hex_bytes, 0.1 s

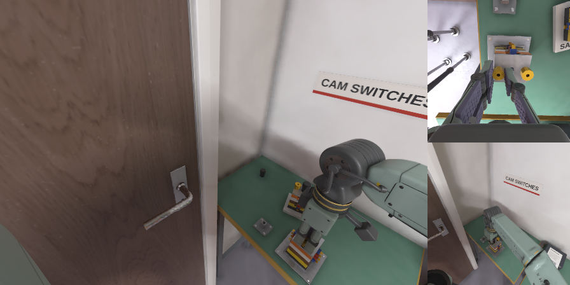R 232 434 230, 0 100 0, 75 0 66, 18. Base. Camera 548, 0 55 84, 100 0 0

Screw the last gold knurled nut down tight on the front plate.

8008008008018006BFE44800800800
